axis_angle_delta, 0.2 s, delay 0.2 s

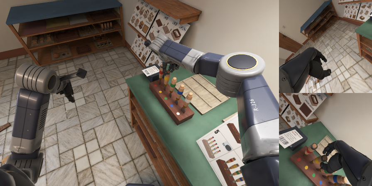R 703 -133 218, -2 -2 -100, 70 -72 0, 31, tips 15 24 124, 24 70 125, 6 70 125, -10 42 58, -22 40 52. L 460 309 272, 0 0 -100, -91 -42 0, 17, tips 15 -25 125, 15 -69 126, 6 -43 74, -10 -41 66, -21 -39 59. Base. Camera 112 4 716, 65 3 -76, 4 -100 0

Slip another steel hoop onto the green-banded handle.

right position: -0.3 -1.6 2.6; rotation: -0.13 -0.64 -0.76 0.7; gripper: 3.4; thumb: 0.0 -0.1 0.0; index: 0.0 0.1 0.0; middle: 0.1 0.1 0.0; ring: 0.0 0.0 0.6; little: 0.0 -0.1 0.5
left position: 0.0 0.0 0.0; rotation: 0.88 -0.46 -0.06 0.1; thumb: 0.0 0.1 0.0; index: 0.0 0.0 0.0; middle: 0.0 0.0 0.0; ring: 0.0 0.0 0.0; little: 0.0 0.0 0.0
base: 0.0 0.0 0.0
